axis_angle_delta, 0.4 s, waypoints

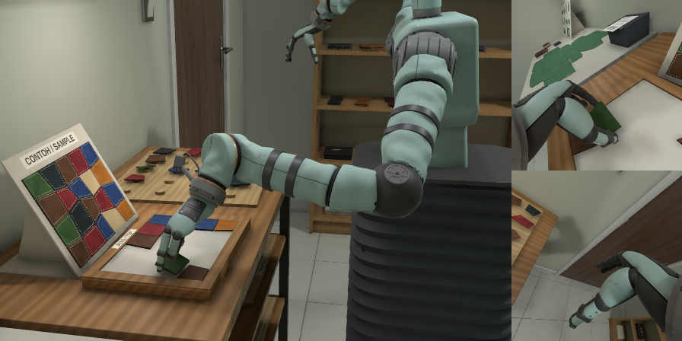R 360 -376 275, 0 0 -100, 91 -42 0, 81, tips 13 -10 103, 18 89 104, 3 90 105. L 470 546 45, 36 -5 -93, -8 -100 2, 36, tips 13 -4 105, 13 -68 105, 6 -37 54. Base. Camera 146 1393 486, 19 -93 -30, -98 -20 0

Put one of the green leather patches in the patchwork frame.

right position: 0.0 0.0 0.0; rotation: 1.00 0.05 -0.02 0.1
left position: 0.1 0.0 -0.2; rotation: 0.38 0.73 0.57 2.2; gripper: 2.1; thumb: 0.0 -0.6 0.0; index: 0.0 0.6 -0.1; middle: 0.0 0.0 0.0
base: 0.0 0.0 0.0
